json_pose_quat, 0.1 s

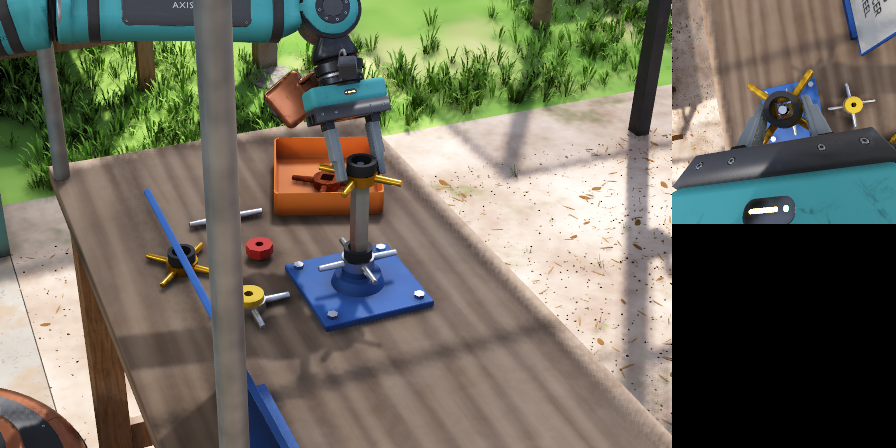R 682 -284 201, -1 -56 -83, -100 1 0, 47. Camera 103 -1528 951, 34 78 -52, 92 -40 1
{"arm": {"position": [0.682, -0.284, 0.201], "rotation": [0.208, 0.672, -0.681, 0.203], "gripper": 0.047}}

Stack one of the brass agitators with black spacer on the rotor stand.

{"arm": {"position": [0.682, -0.284, 0.160], "gripper": 0.034}}
